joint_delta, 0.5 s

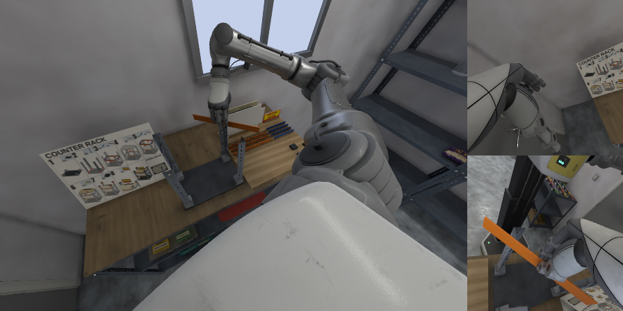R joints 43 71 -26 112 125 -102 -72, 474 -332 1193, -5 -2 -100, -60 80 1, 0, tips 17 43 134, 24 58 136, 7 57 135, -12 55 131. L joints 44 95 -8 120 90 -87 42, 536 441 1434, 0 0 -100, -100 0 0, 104, tips 9 10 133, 25 -112 135, 7 -113 135, -11 -113 131. Torso joints 901. Base. Head -42 53. Camera 110 -49 1591, 44 -40 -80, -67 -74 0

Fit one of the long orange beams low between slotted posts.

R614418304471468489344501t498515495i499491497m500499500r500498499 L500500501499501500499500 B500500500
